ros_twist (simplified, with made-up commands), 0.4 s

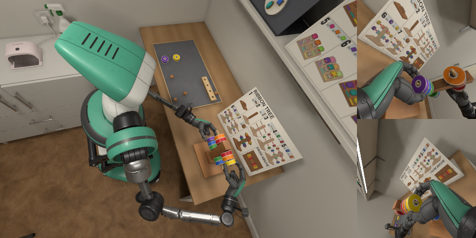R 460 -382 1029, 1 100 5, 98 0 -20, 47, tips 15 16 124, 23 77 125, 7 78 125, -10 43 56, -22 41 51. L 462 -214 927, 1 -100 3, -98 -1 20, 47, tips 15 -14 124, 24 -76 126, 6 -76 125, -10 -43 56, -22 -42 50. Base. Camera 94 -413 1783, 24 37 -90, 94 -30 13

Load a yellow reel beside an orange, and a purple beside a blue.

right_twist: {linear: {x: -0.001, y: 0.003, z: 0.000}, angular: {x: 0.00, y: 0.02, z: 0.00}}
right_gripper: {position: 0.049}
right_thumb: {thumb_x: -0.003, thumb_y: -0.035, thumb_z: 0.005}
right_index: {index_x: 0.001, index_y: 0.017, index_z: 0.002}
right_middle: {middle_x: 0.000, middle_y: 0.020, middle_z: 0.003}
right_ring: {ring_x: 0.000, ring_y: 0.000, ring_z: 0.000}
right_little: {little_x: 0.000, little_y: 0.000, little_z: 0.000}
left_twist: {linear: {x: 0.001, y: -0.004, z: 0.000}, angular: {x: 0.00, y: -0.02, z: -0.02}}
left_gripper: {position: 0.049}
left_thumb: {thumb_x: -0.003, thumb_y: 0.037, thumb_z: 0.005}
left_index: {index_x: 0.001, index_y: -0.022, index_z: 0.002}
left_middle: {middle_x: 0.000, middle_y: -0.020, middle_z: 0.003}
left_ring: {ring_x: 0.000, ring_y: 0.000, ring_z: 0.000}
left_little: {little_x: 0.000, little_y: 0.000, little_z: 0.000}
cmd_vel: {linear: {x: 0.000, y: 0.000}, angular: {z: 0.000}}
